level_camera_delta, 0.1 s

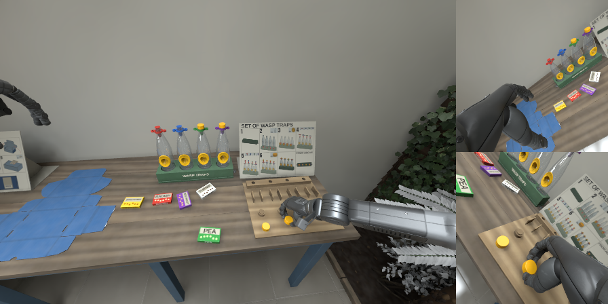R 241 592 355, 0 100 0, -46 0 89, 24, tips 16 26 124, 23 65 125, 7 66 125, -10 41 57, -21 41 52. L -437 163 299, 0 100 0, 9 0 -100, 86, tips 14 4 125, 24 -97 125, 7 -97 125, -10 -40 66, -22 -39 60. Base. Head 0 36. Camera 646, 0 59 81, 100 0 0

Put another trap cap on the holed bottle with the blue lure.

R496449524500493500485t500509498i500497499m500495498r499501499l500501499 L500500499500500500499i500500500m500500500r500500500l500500500 B500500500 E501500
